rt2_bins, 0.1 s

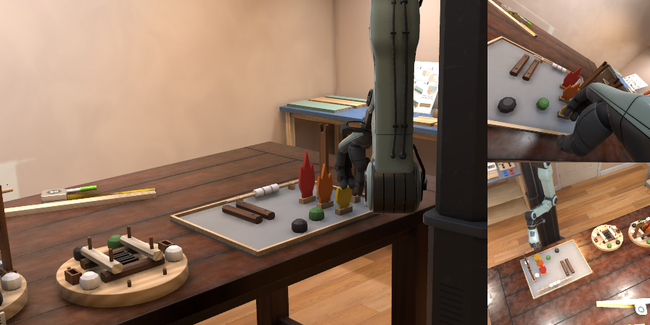R 369 -265 1017, 1 1 -100, 89 -45 0, 41, tips 19 27 149, 30 86 149, 8 86 150, -14 48 80. Base. Camera -618 1059 1504, 70 -67 -25, -70 -71 -5

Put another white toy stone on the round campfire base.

0 124 114 127 128 129 115 165 128 128 128 128 128 128 128 128 128 128 128 128 128 128 128
